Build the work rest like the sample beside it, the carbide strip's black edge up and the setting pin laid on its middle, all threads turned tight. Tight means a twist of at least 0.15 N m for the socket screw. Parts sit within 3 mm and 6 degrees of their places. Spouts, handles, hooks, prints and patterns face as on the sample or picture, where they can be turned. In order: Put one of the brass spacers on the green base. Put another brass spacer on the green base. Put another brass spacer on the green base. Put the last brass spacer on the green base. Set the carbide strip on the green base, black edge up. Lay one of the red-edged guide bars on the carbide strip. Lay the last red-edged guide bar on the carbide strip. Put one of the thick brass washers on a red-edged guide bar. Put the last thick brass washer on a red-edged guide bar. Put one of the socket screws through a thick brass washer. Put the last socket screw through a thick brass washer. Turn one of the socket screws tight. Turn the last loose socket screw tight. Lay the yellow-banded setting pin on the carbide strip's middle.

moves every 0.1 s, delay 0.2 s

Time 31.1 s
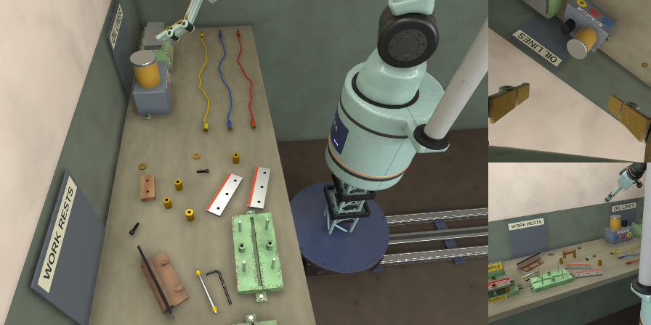C550 R437618487416554499528543414176e554464474

hold
B496500500
B486500500
B471500500
B458500501
B448500501
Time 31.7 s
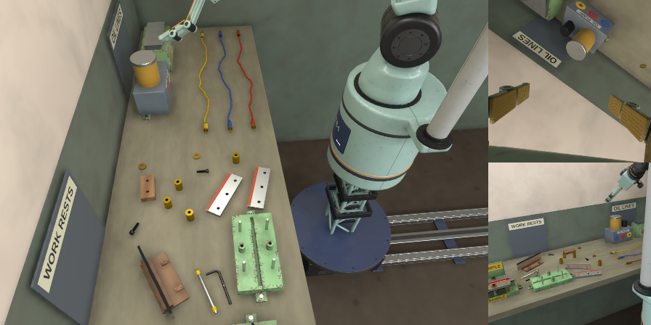C550 R443618487416555499528542414176e560464475

B443500501
B442500501
B445500501
B452500500
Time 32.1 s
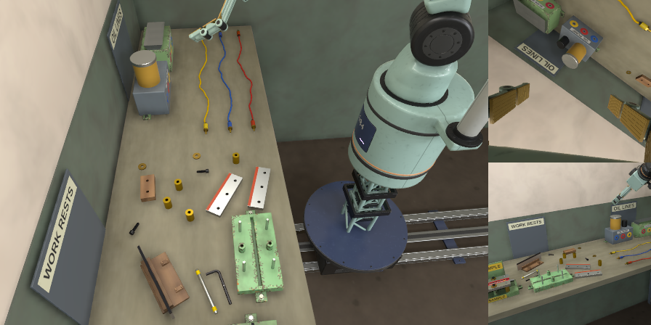C550 R463618489416554499529543414176e577464476

B463500500
B476500500
hold
hold
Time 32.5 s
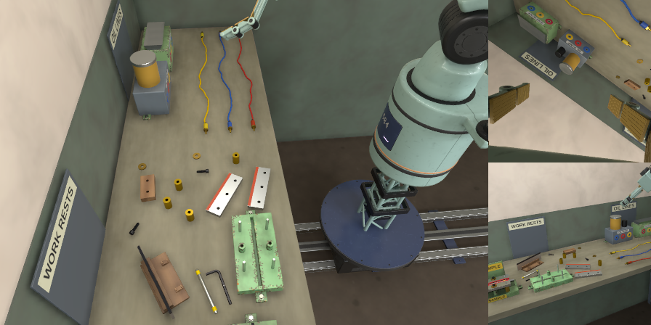C550 R483618491416554499528543414176e599464479

hold
hold
hold
hold
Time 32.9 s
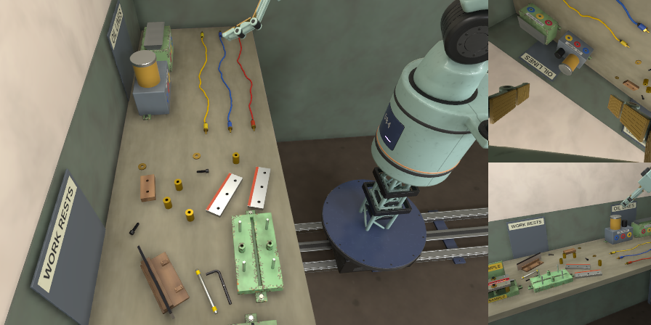C550 R482618491416554499529543414176e599464479

R498509493503497499460
R496520485507494497460
R492534476513490496460
R491542470518486495500
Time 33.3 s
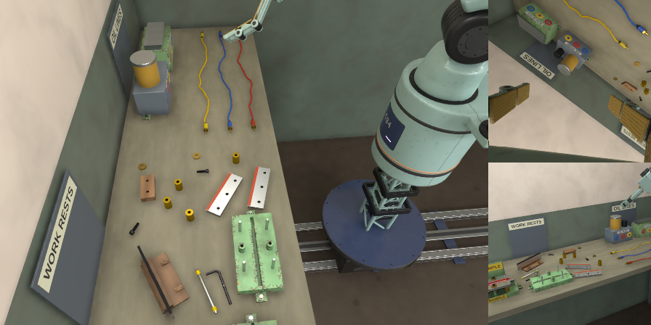C550 R482622488417556498533546418176e596465478

R491544469521484495460
R492541471523484495460
R493536473523483495460
R493534473523483495460
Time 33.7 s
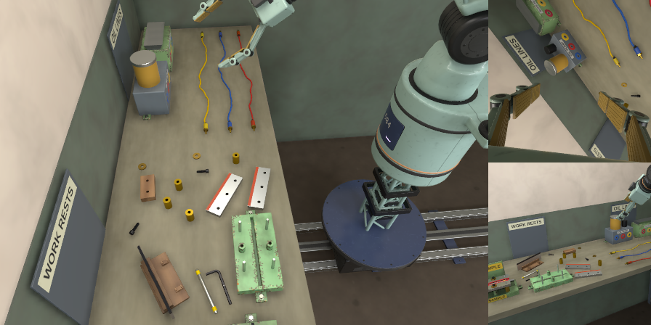C550 R478638477421561498550562439131e581471475

R494533476522483496460
R496532476522483496460
R500530477522483495460
R504528475523483495473
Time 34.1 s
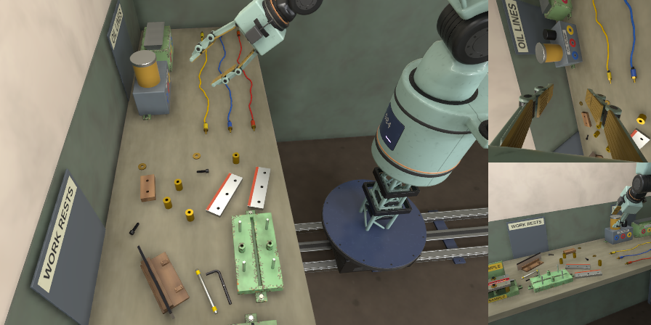C550 R475654465425567501565574482067e563482464

R508526475522483495500
R511525476522482494500
R515522477521482494500
R519520476521482494500
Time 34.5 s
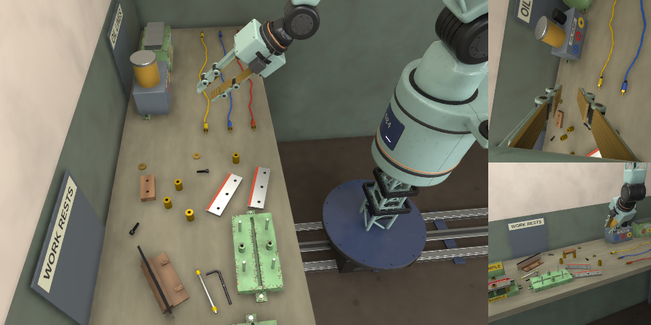C550 R478665455430571506570567524040e554488452

R520520476521482493500
R521520476521481493500
R521521475520481493500
R522521475520481493500
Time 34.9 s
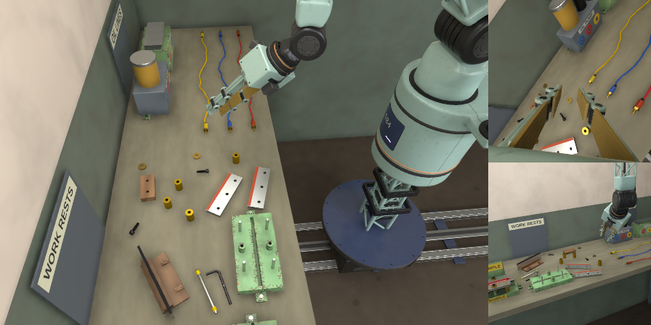C550 R486674445434575510563548561040e551493438

R523523474520481492500
R522524474519481492500
R519529477518482492500
R513532482515485492500
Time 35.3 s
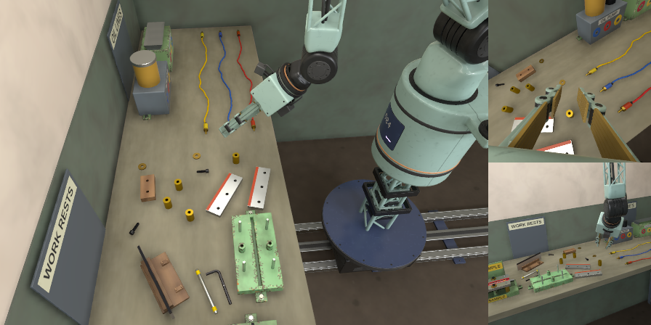C550 R495682435438577514548524584040e549498426

R505529490511490494500
R500521497507495496500
R498511500
R499503500
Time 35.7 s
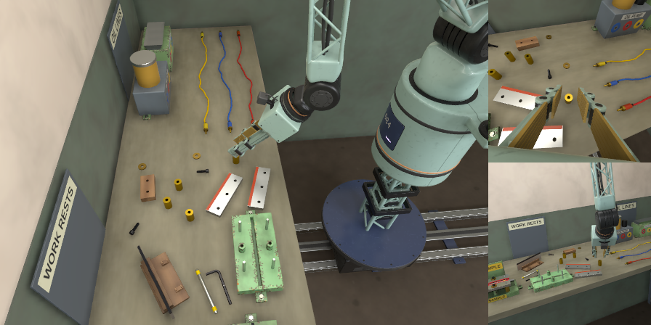C550 R499695429442579519532500595040e543510410

hold
hold
R499508500
R498516501
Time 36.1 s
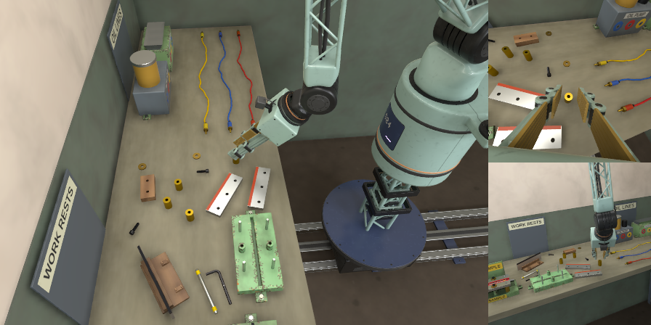C550 R498696429443580519532500595040e542510410

R497519501
R497515501
hold
R499503500
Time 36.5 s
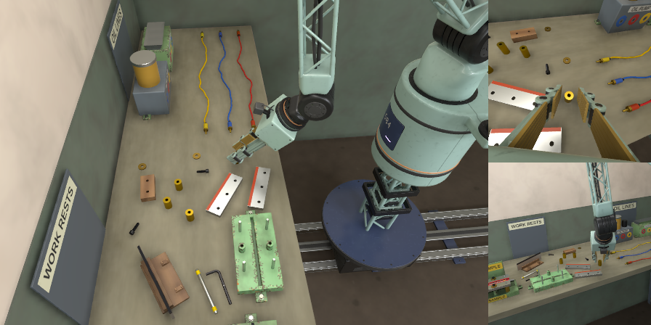C550 R497702429443580519532500595040e537517409

hold
R500500500500500499475
hold
hold
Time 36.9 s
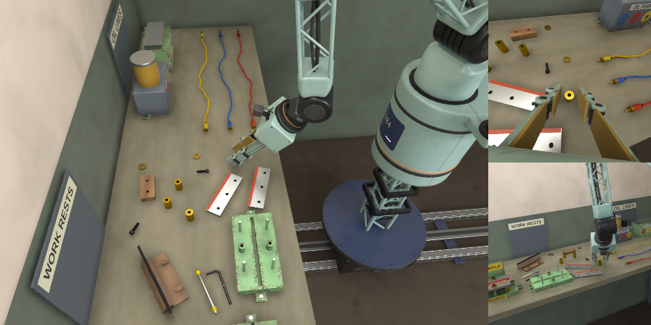C550 R497703429443580519532500595040e536518409

hold
hold
hold
R500500500500500500493
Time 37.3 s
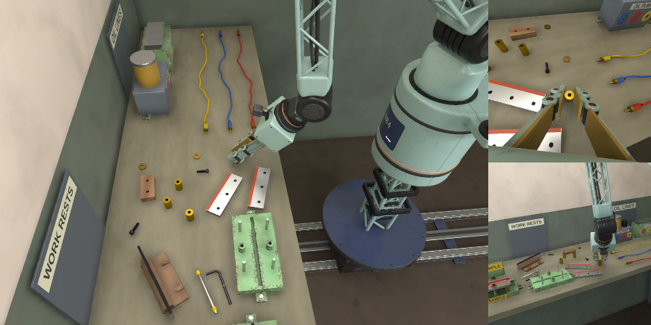C550 R497703429443580519532500595021e537517409

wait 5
R500493500
R501484497
R505475486499496501500
R510472471499492501500
R516476457500488500500
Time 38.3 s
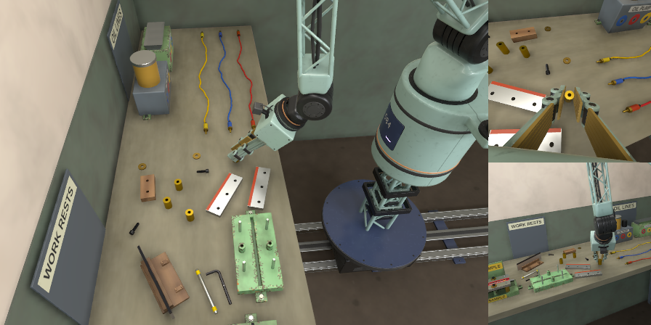C550 R497700429443580519532500595020e539514410

R519481448500485499500
R518485444500482499500
R519486444499481499500
R519485444498481499500
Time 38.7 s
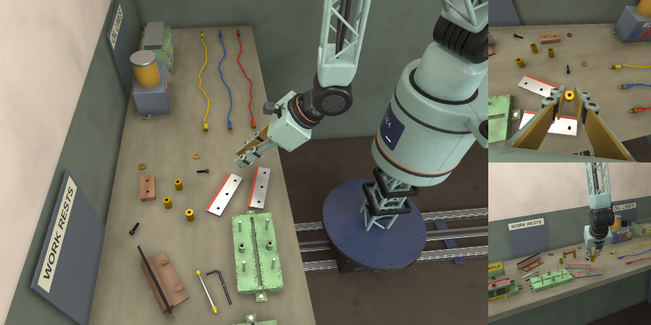C550 R504689409440580508513500599020e556502401

R519485444498481500500
R519486444498482500500
R519487445499483500500
R517490450499485500500
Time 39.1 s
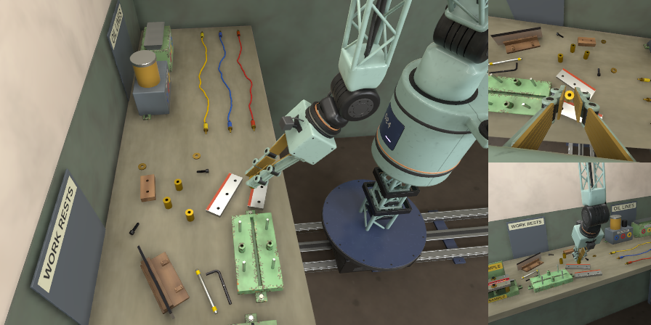C550 R512683386440580493487499599020e568497394

R513495458498487500500
R507504474499491499500
R503511489
R500509497499498499500
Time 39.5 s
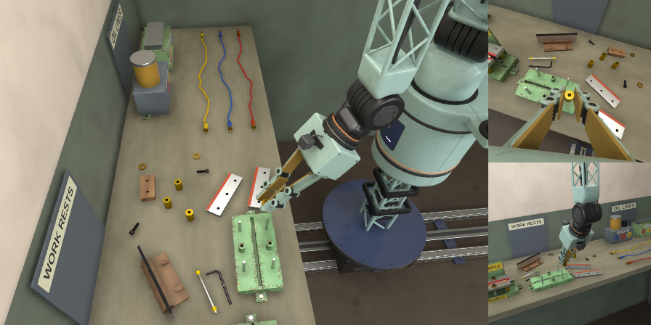C550 R519680366442580482469499595020e575495389

hold
hold
hold
hold
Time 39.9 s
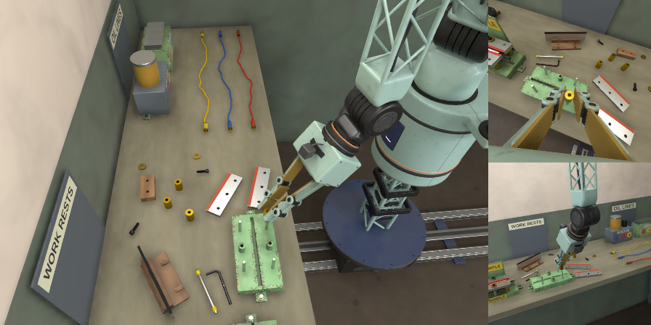C550 R519682365443580480466500594020e573497388

hold
R500503500
R500505501
R500506500
R500507500
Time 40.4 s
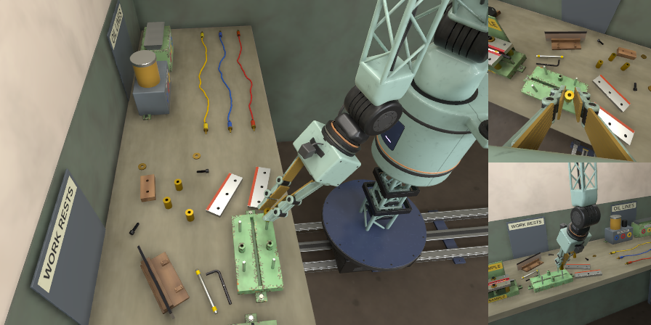C550 R519683365444580480466500594020e572498387

R500513500
R500519500
R500523500
R500522500
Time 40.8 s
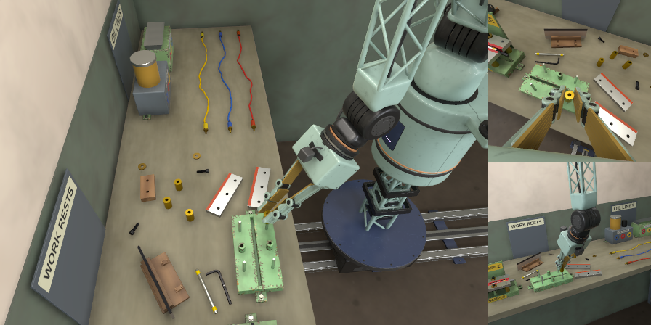C550 R519688365444580480466500594020e568503384

R500518500
R500512500
hold
hold
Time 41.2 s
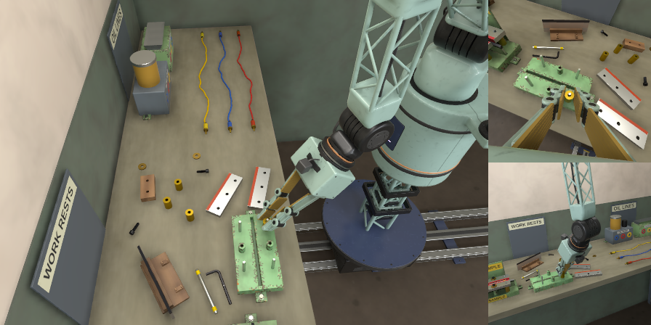C550 R519696365443580480467500594020e564510379

hold
hold
hold
R500501500501500500513
hold
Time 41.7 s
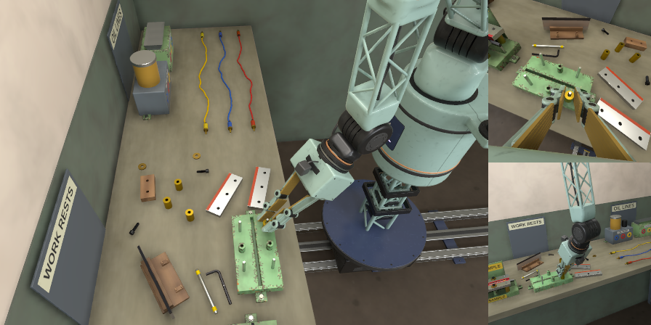C550 R519697365444580480466500594020e563511379

hold
hold
R501495500
R503488501
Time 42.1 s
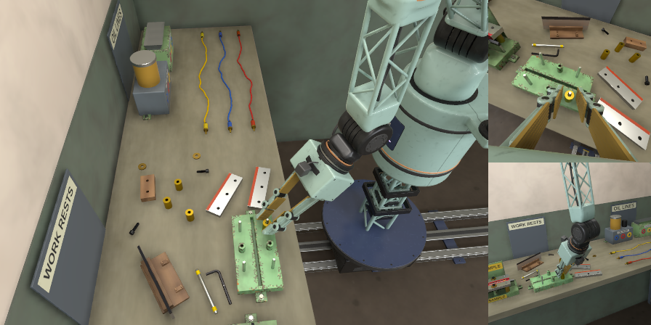C550 R519697365444580481466499594034e563511378

R503475504499500500506
R500462508498500501500
R487463515498501501500
R467478524498503501500
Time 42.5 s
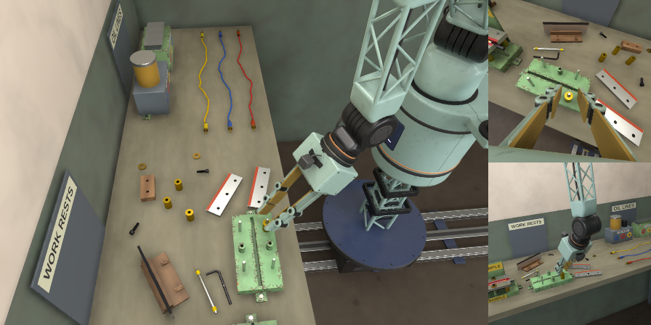C550 R519687367443580479466500594040e569502385

R450496529499504501500
R446504532499504501500
R447505531
R447506532500502501500
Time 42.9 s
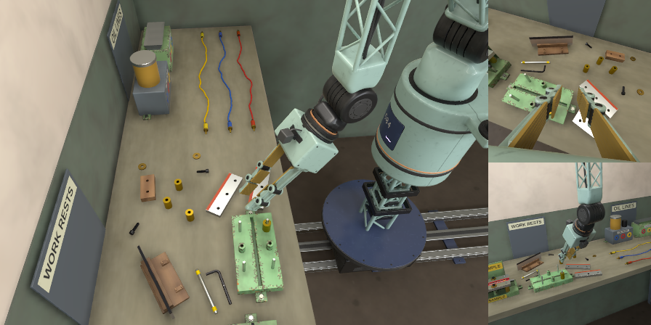C550 R505682376442579480470502595039e565497397

R446506531500502502500
R447506531500501503500
R446507531500501503500
R447508531500501503500
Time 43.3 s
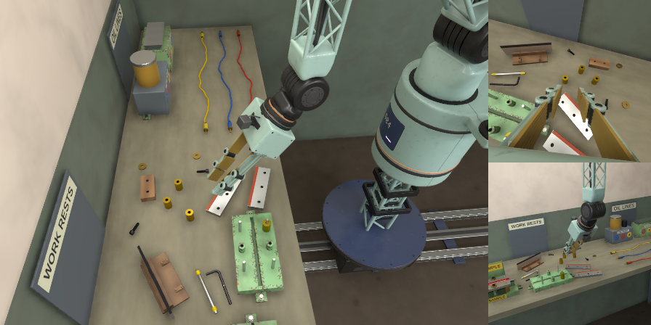C550 R483684389441578481472502596039e551501412

R452512527
R461518521501500502500
R473522512
R486521504501500501500
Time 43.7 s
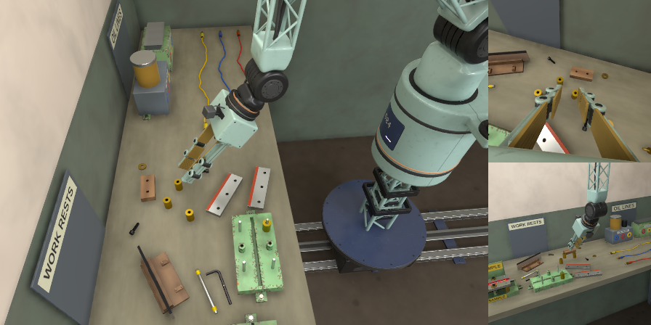C550 R460690403439577481472501596039e537510426

R495514500
hold
hold
hold
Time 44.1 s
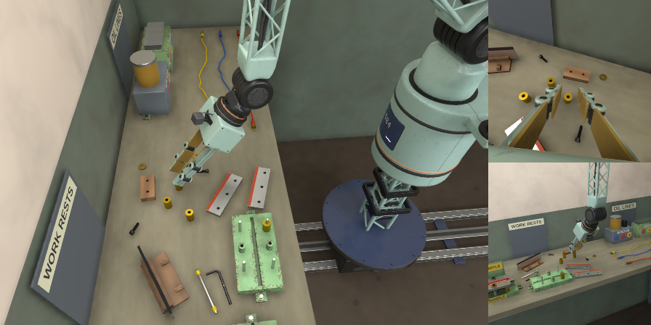C550 R456696404439577482472500596039e532515426

R500501500
hold
hold
hold
R499501500
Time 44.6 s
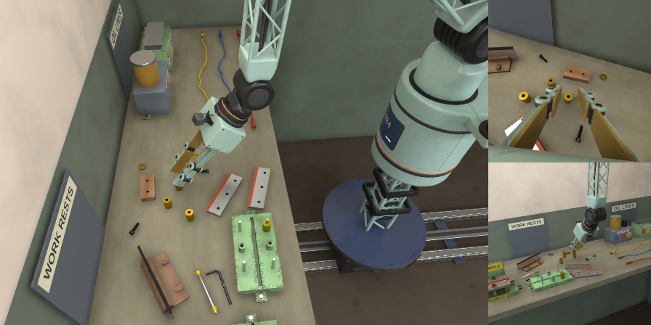C550 R456696404438577482472500596039e532516426

hold
hold
hold
R499507499
R497515498
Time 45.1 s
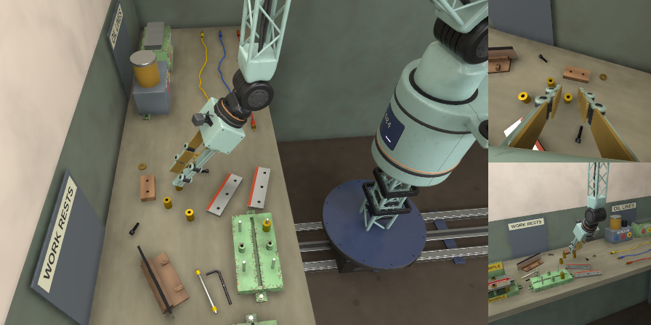C550 R456696404438577482472500596039e531516426

R496518498
R497514499
R499508500
hold
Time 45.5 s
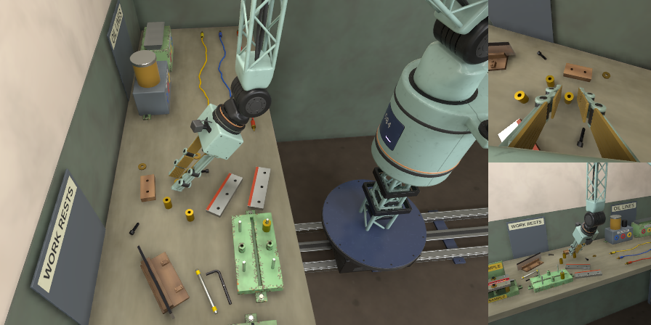C550 R454702403439577482472500596040e528520425

R500500500
R500500500500499500475
hold
R500500500500500500500
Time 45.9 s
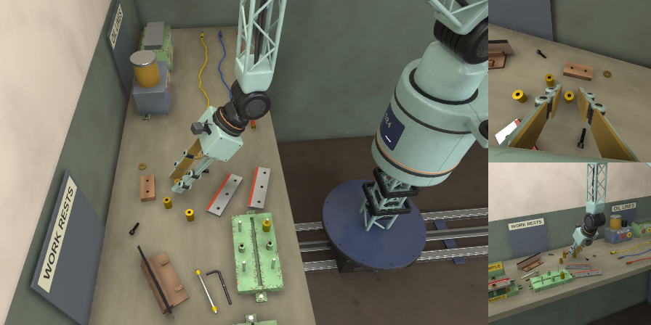C550 R454703403438577482472500596039e527522425

hold
hold
hold
hold
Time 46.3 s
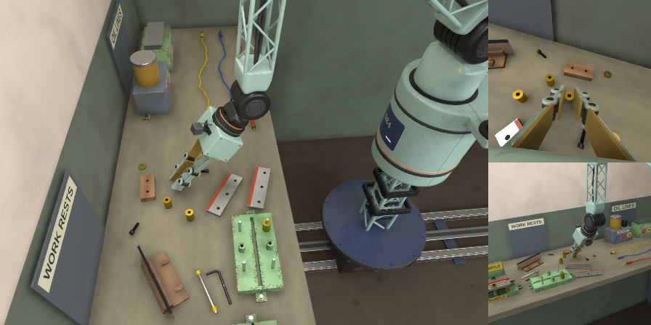C550 R454703403439577482472500596020e527522425

R500500500500500500494
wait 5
R500492500
R502484499
R512475491500498500500
R522472482500497500500
R531475473500496501500
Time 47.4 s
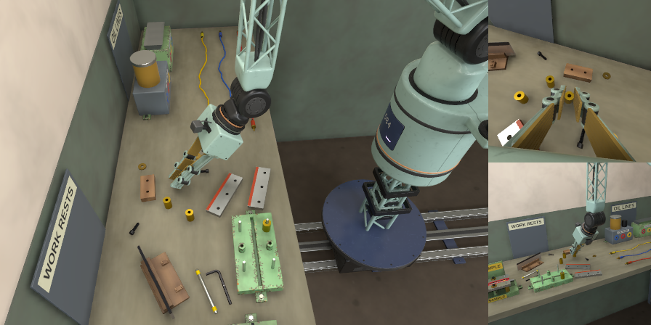C550 R454700403438577482472500596019e529520425

R537482468500494500500
R539486466500493500500
R539486466499493499500
R539486466499493499500
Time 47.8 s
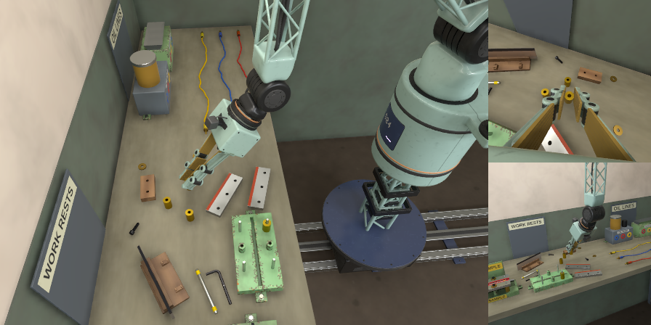C550 R469690391439576478465499594019e542508417

R539487466499492499500
R540487466499492500500
R539487466499492500500
R537490468499492500500
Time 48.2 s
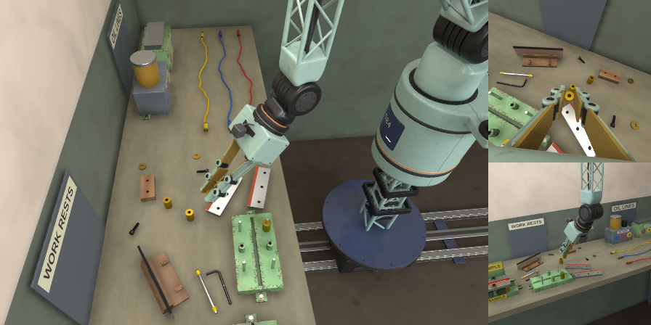C550 R485683377441576472456499590019e552502408

R532495472500493499500
R520504482500495498500
R508511492
R501509499
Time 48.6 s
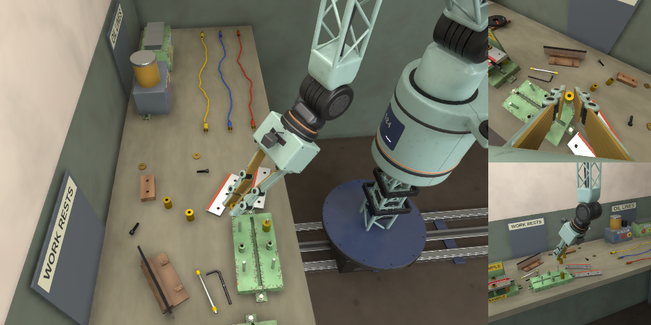C550 R500680364444576467448499585019e560499400

R499504500
hold
hold
R499502500500500499500
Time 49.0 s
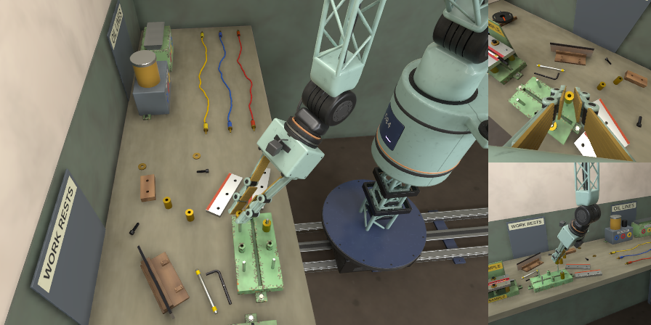C550 R501683363445576466447500585019e558501400

R500504500
R500506500
R500508500
R500513500
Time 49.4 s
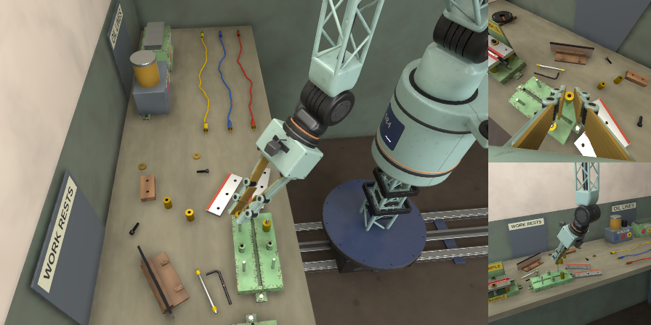C550 R501684363446577466447501585019e557502400

R500518500
R500522500
R500522500
R500518500
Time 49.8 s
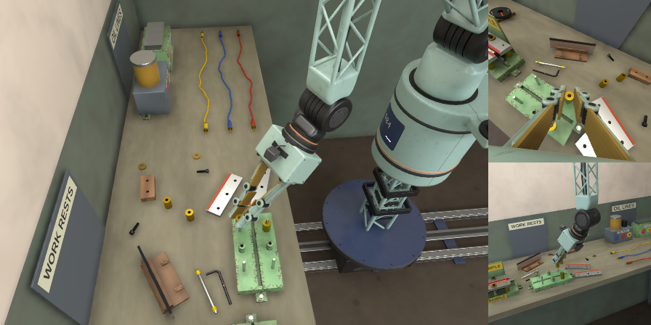C550 R501689363446577466447500585019e554506398

R500511500
R500505500
hold
hold
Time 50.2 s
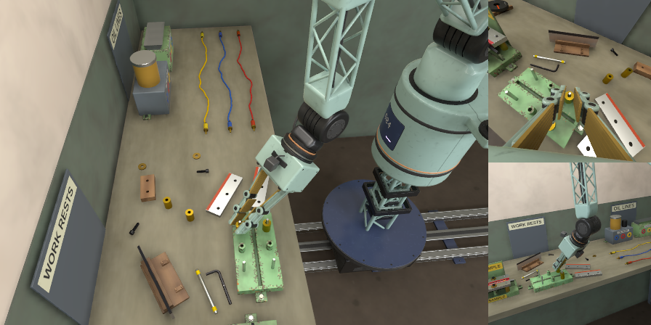C550 R500697363446577466447500585019e548514394

R500500500500500500514
hold
hold
hold
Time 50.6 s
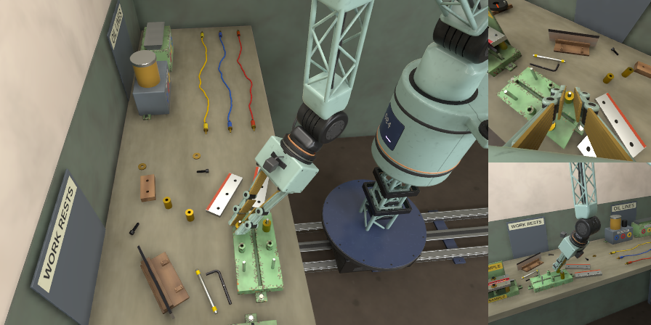C550 R500697363446577466447500585019e548514394

hold
hold
R501497501
R502490502
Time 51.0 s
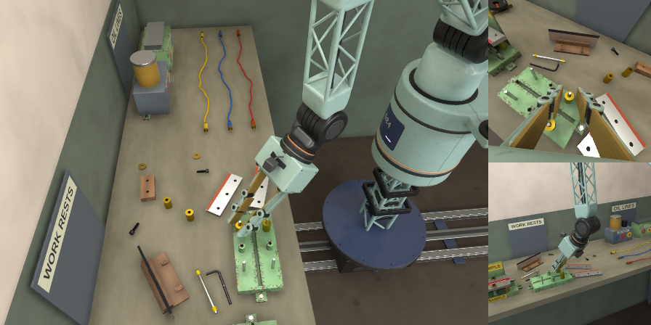C550 R500697363446577466447500585034e548514394

R503479503500500500506
R504466505500501501500
R493466509499502501500
R475478515499504501500
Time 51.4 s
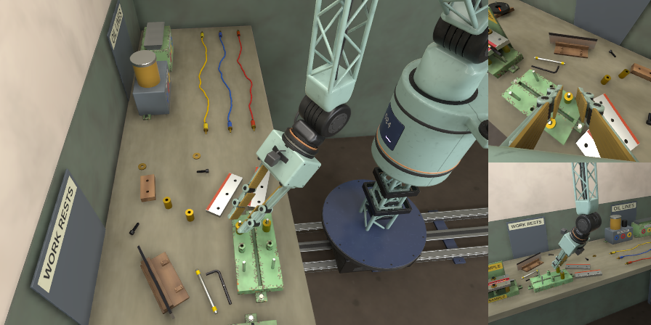C550 R501689365446577466447500585040e554506398

R458494518499505501500
R453504517500505501500
R454508517500506501500
R453511517500506501500
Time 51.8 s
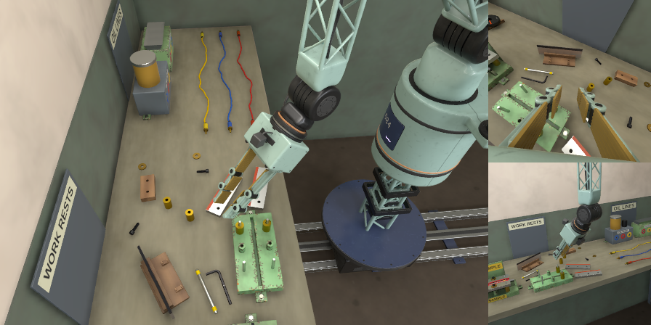C550 R487684371443576468452501588040e552503407

R458516514501505501500
R466522510501504500500
R478524504
R489520501501502500500
